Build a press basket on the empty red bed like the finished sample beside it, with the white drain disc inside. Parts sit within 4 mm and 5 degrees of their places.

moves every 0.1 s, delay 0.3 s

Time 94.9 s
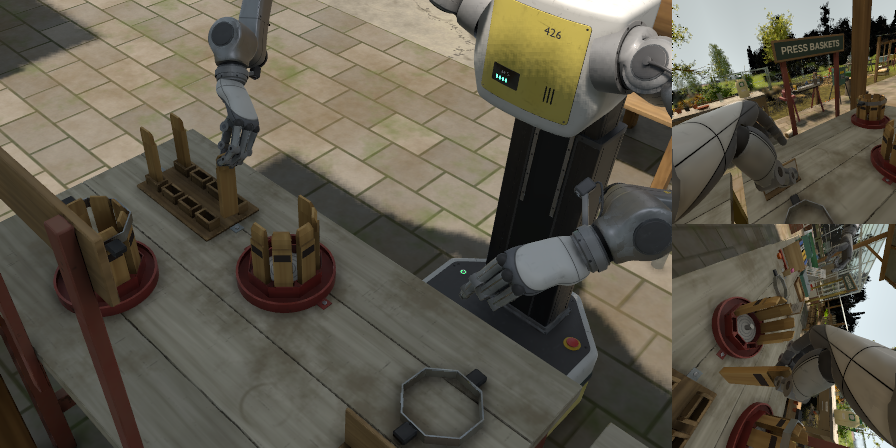C541 R446705534457582462567501426005t518545632i526567634m507566633r489575631e477615640 L554682425450583523579533552025t514478634i517421635m507453580r489456571e686657445

R513501471500466499500e487530454
R513501471500467499500e490532451
R513502470501473499500e495527449
R513503471501480500500
R512507478500489500500
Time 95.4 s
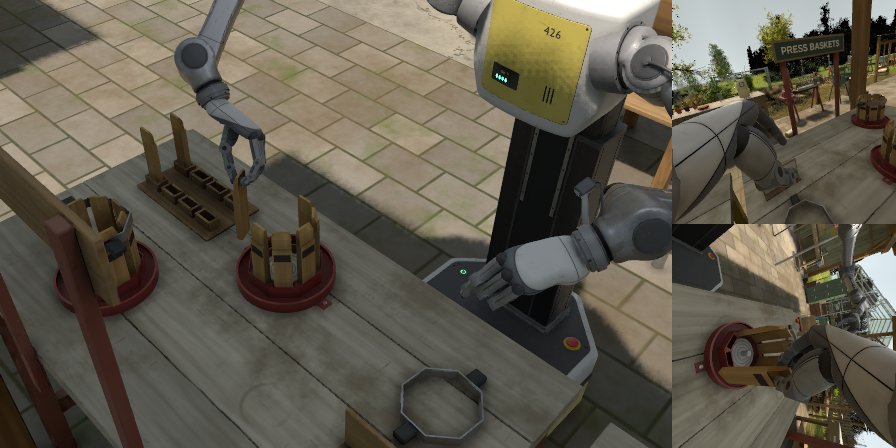C541 R455705518488583445598501480005t518545632i526567634m507566633r489575631e471622619 L554682425450583523579533552025t514478634i517421635m507453580r489456571e686657445

R508509487
R504506496
hold
hold
hold
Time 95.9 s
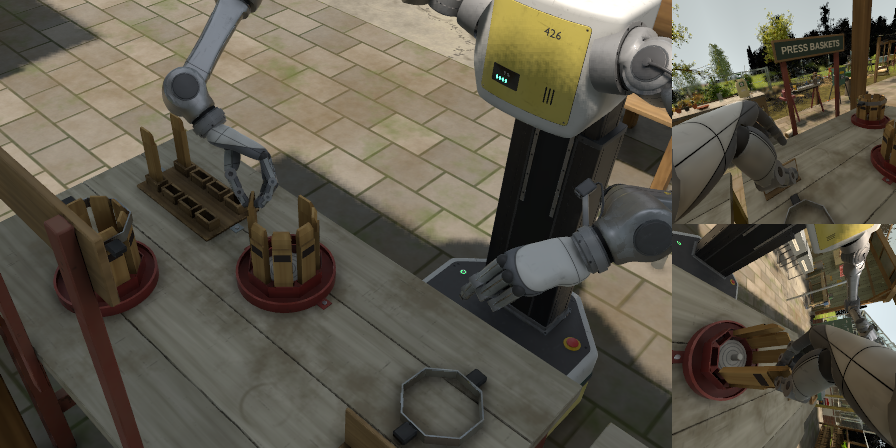C541 R460709506503583445600500505005t518545632i526567634m507566633r489575631e470632600 L554682425450583523579533552025t514478634i517421635m507453580r489456571e686657445

hold
hold
R500499502
hold
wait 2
R500500502
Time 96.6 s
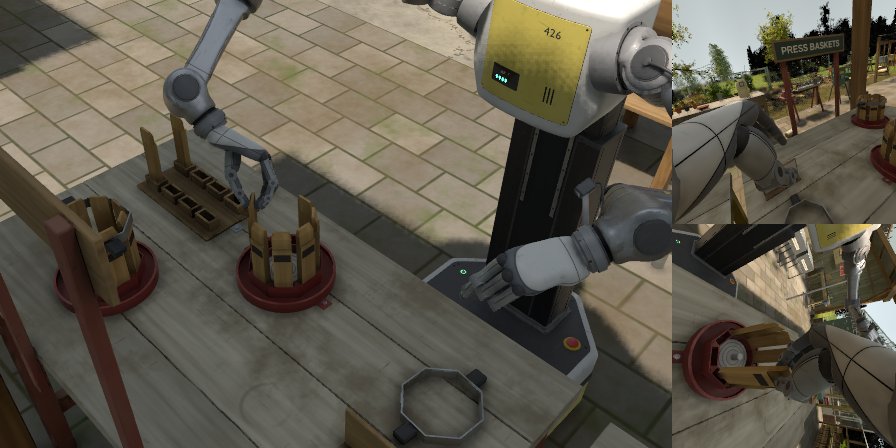C541 R460709506502583444600500505005t518545632i526567634m507566633r489575631e470632600 L554682425450583523579533552025t514478634i517421635m507453580r489456571e686657445

R500502502
R501503501499500500500
R501503501
R500503502499500501500
R500502502
R499501501
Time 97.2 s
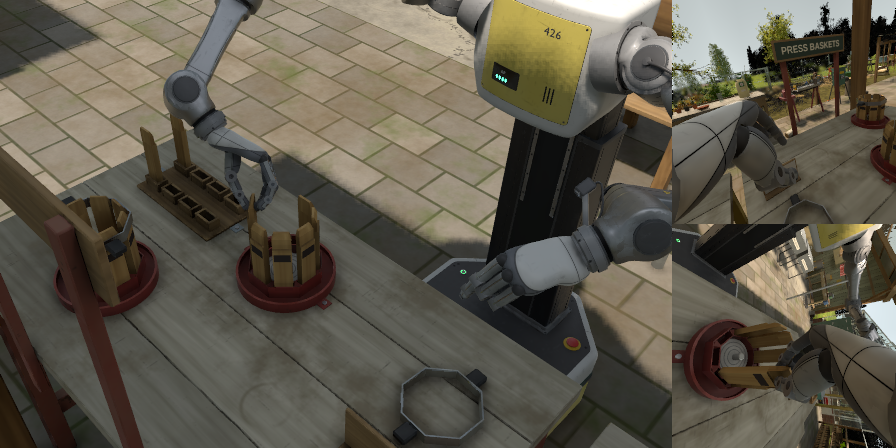C541 R460710506502583444600500505005t518545632i526567634m507566633r489575631e470633600 L554682425450583523579533552025t514478634i517421635m507453580r489456571e686657445

R497500501
R497501501
R499503502
R500504502
R501504501
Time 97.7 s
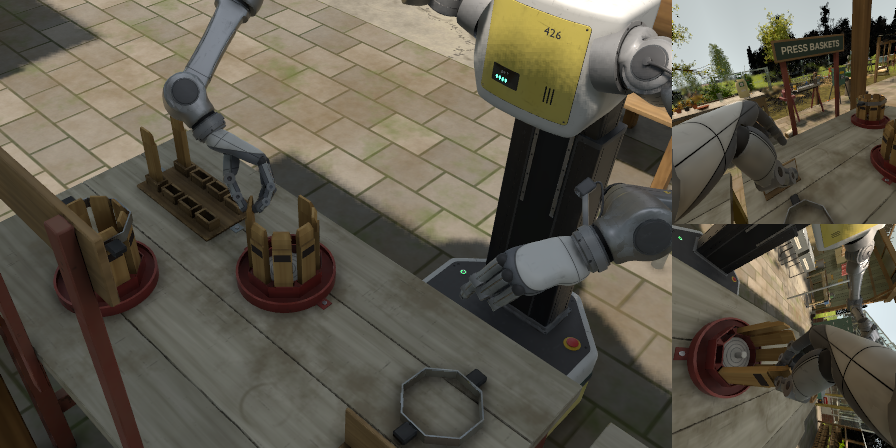C541 R459712506502582443600501505005t518545632i526567634m507566633r489575631e470634600 L554682425450583523579533552025t514478634i517421635m507453580r489456571e686657445

R501504501
R501504501
R502505501
R502505501
R502505501
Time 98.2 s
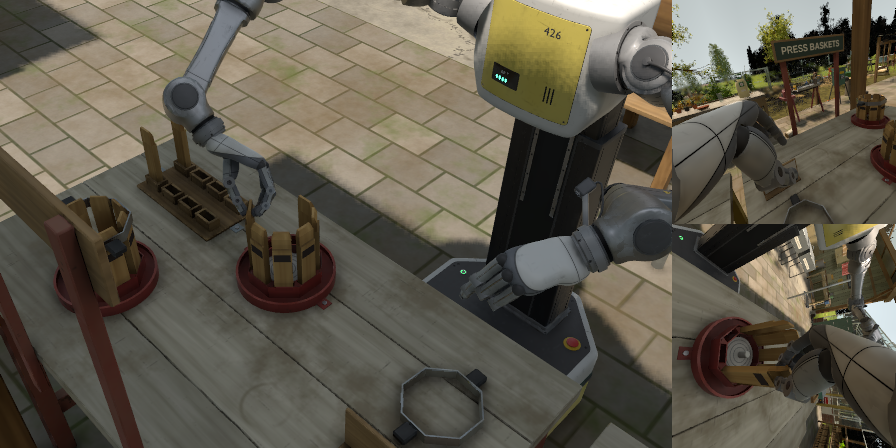C541 R459714506502582443600501505005t518545632i526567635m507566632r489575631e469635599 L554682425450583523579533552025t514478634i517421635m507453580r489456571e686657445

R502504501
R501504502
R501504502
R501503501
hold
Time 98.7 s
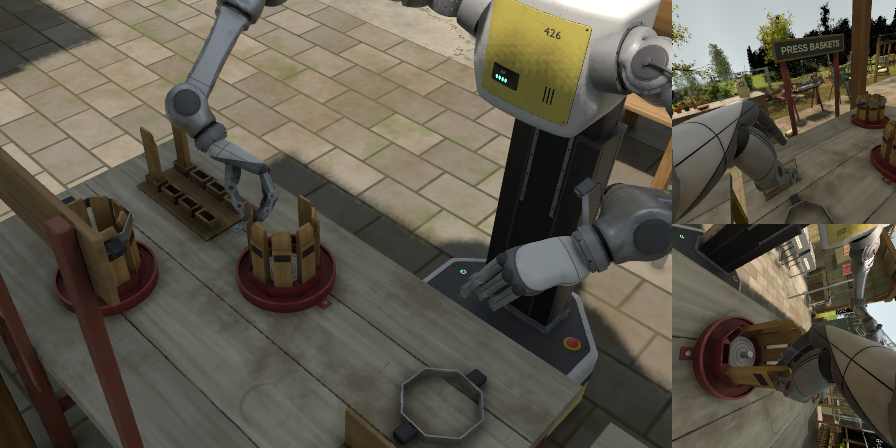C541 R460717506502582443600501505005t518545632i526567634m507566633r489575631e469637599 L554682425450583523579533552025t514478634i517421635m507453580r489456571e686657445

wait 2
Rt501507498i499496499m500496499
R500499501t500499500i500499500m500499500
Ri500501500m500501500r500501500
R500497501
R500485502t500500499i500502500m500501500r500502500
R499472504t500499500m500501500r500502500e502484502
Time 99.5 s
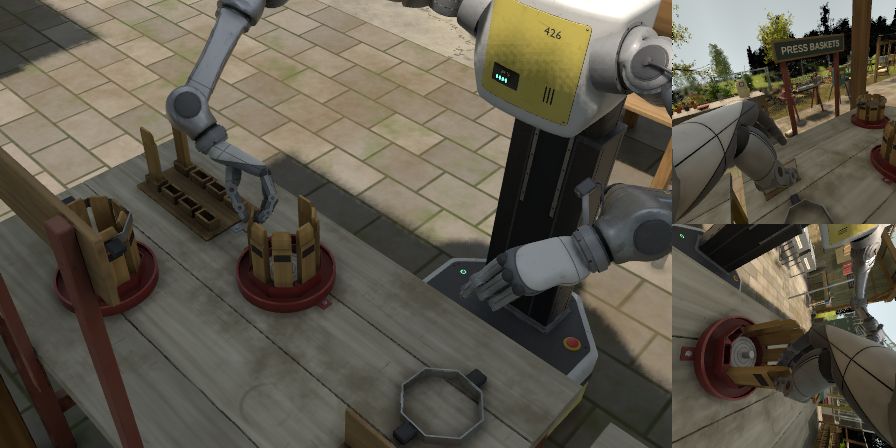C541 R460718506502582443600501505006t518544632i526567635m507566633r489575631e469638599 L554682425450583523579533552025t514478634i517421635m507453580r489456571e686657445

R492464513500504500500t499495500i500505500m500505500r500505500e501480512
R484465523499510500500t498488501i500506500m500508501r500505500e500479525
R479476529498520500500t498487502i499505501m500507502r500503500
R478489531498530500500t498489502
R478496530497535500500m500501501r500498500
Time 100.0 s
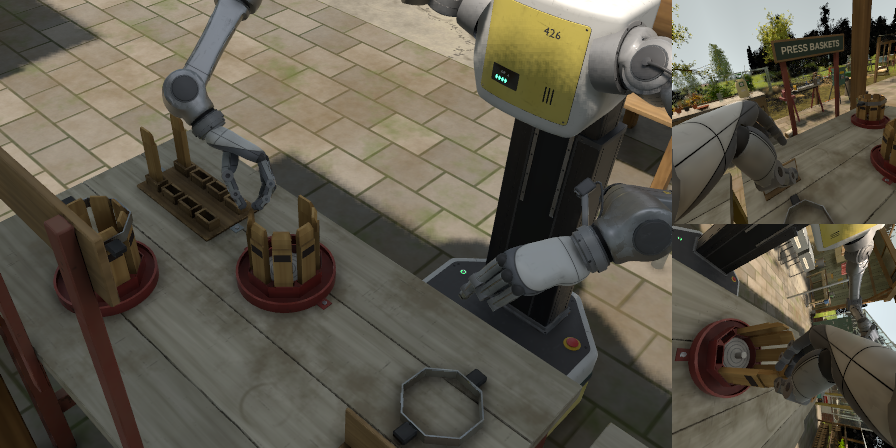C541 R458709508500583443600501502011t517542632i526570635m507569633r489578631e470632603 L554682425450583523579533552025t514478634i517421635m507453580r489456571e686657445

R479498529495536501500m500499501
R480499529494536501500r500497500
R480500528494536500500t500499500r500497500
R478500528494536499500r500497500
R477500528494536499500r500497500
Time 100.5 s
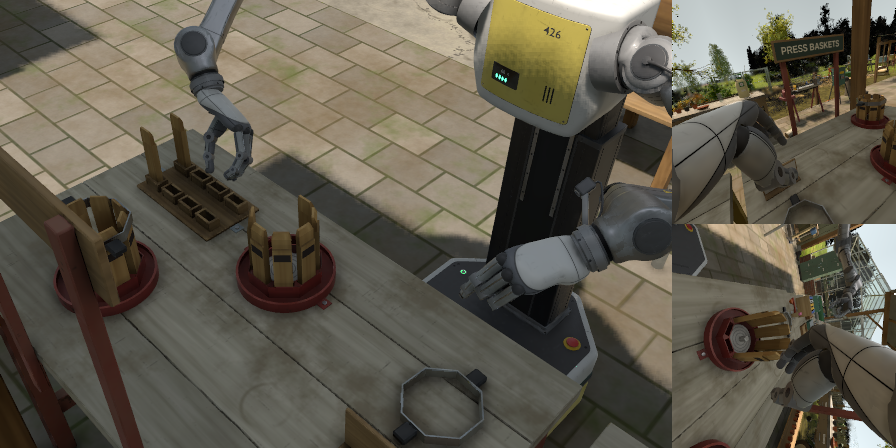C541 R445702523470580447587501451031t515528634i525575636m507575635r489580631e471625630 L554682425450583523579533552025t514478634i517421635m507453580r489456571e686657445

R475499530495536499500
R474499531497536498500
R472499531499536496500
R470499531501537496500
R468499532503537496500
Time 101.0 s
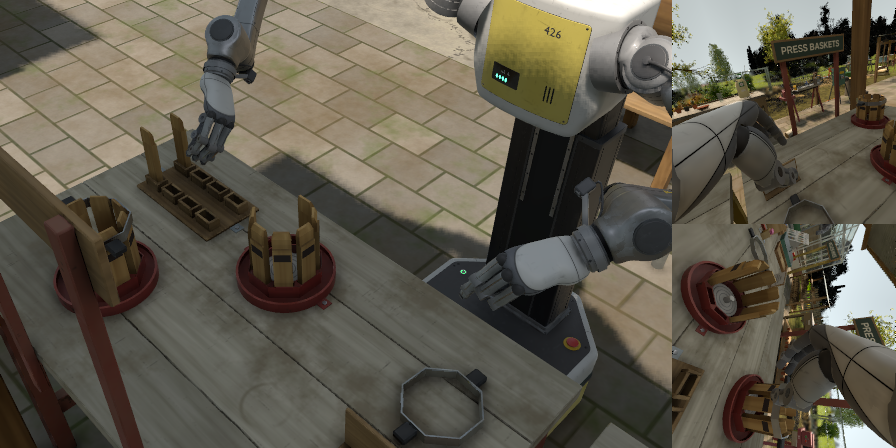C541 R431702539443576470537492408032t515527634i525575636m507575636r489576631e476630652 L554682425450583523579533552025t514478634i517421635m507453580r489456571e686657445

R467499533505536496500
R467500534506536496500
R466502535505536497500
R466509535504530499500
R469519532502522500500
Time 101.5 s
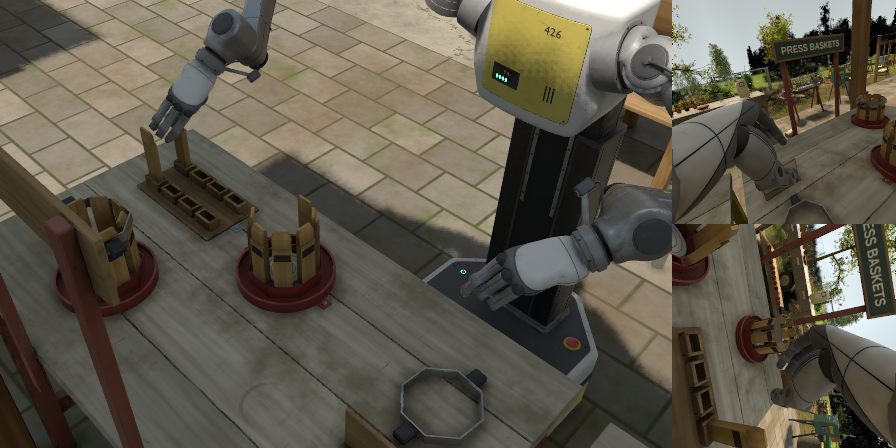C541 R414702558443581513471494405032t515527634i525575636m507574636r489576631e477628653 L554682425450583523579533552025t514478634i517421635m507453580r489456571e686657445

R479528523501512501500e493511487
R490532512501504501500e493514488
R497528504
R500522500
R501511500
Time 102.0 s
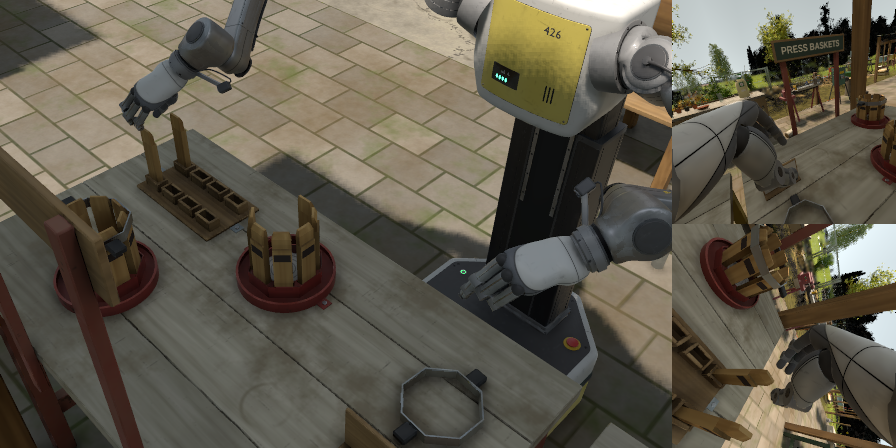C541 R398710576459582540430500428032t515527634i525575636m507574636r489576631e474631647 L554682425450583523579533552025t514478634i517421635m507453580r489456571e686657445

hold
hold
hold
hold
hold
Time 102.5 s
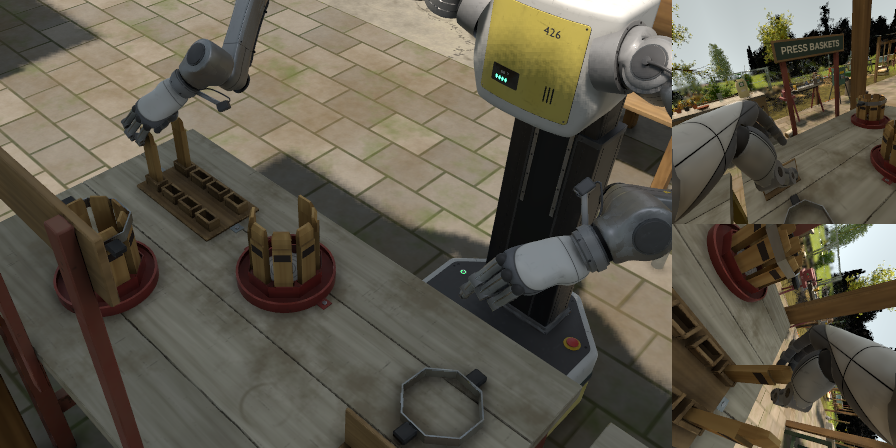C541 R397719577459581541430500429032t515527634i525575636m507574636r489576631e473635645 L554682425450583523579533552025t514478634i517421635m507453580r489456571e686657445

R501499499
hold
hold
R501499501
hold
